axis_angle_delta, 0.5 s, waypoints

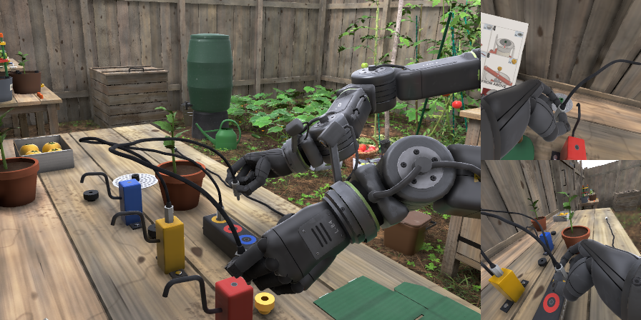R 727 -151 101, 73 23 -65, 31 -95 2, 3, tips 15 28 91, 17 49 91, 5 38 52, -8 36 47, -18 35 42. L 800 154 146, 53 -58 -62, -73 -68 2, 2, tips 14 -28 90, 15 -49 91, 6 -38 52, -9 -36 47, -18 -35 43. Base. Camera 905 534 391, -25 -92 -31, -96 26 2

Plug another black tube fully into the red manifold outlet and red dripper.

right position: 0.3 1.8 -1.5; rotation: 0.26 -0.94 -0.20 12.1; gripper: 0.0; thumb: 0.0 0.9 -0.4; index: 0.0 -1.0 -0.5; middle: 0.0 -0.1 0.1; ring: 0.0 0.0 0.0; little: 0.0 0.0 0.0
left position: 0.5 -1.6 -1.5; rotation: -0.58 -0.80 0.19 12.0; gripper: 0.0; thumb: 0.1 -0.9 -0.4; index: 0.2 1.0 -0.6; middle: 0.0 0.0 0.0; ring: 0.0 0.0 0.0; little: 0.0 0.0 0.0
base: 0.0 0.0 0.0
